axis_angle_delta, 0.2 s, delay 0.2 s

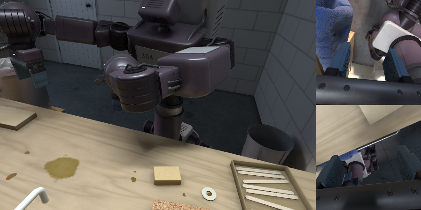R 570 -243 1104, 0 0 -100, 0 -100 0, 94. L 307 -100 936, 10 2 -99, -96 -27 -10, 60. Camera 846 412 1376, -74 -44 -51, -54 84 6

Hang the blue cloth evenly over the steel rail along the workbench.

done
